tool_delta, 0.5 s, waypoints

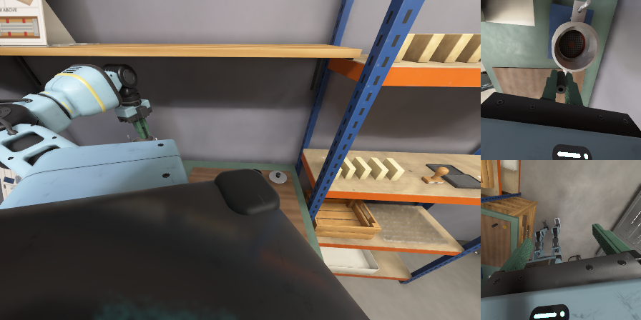R 458 115 -151, 1 100 0, 44 -1 -90, 110. L -382 313 567, 0 100 0, 27 0 96, 15. Base. Head 64 38. Camera 598, 0 62 79, 100 0 0

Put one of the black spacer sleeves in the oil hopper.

R500500500 L610506495500501465495 B500500500 E500500
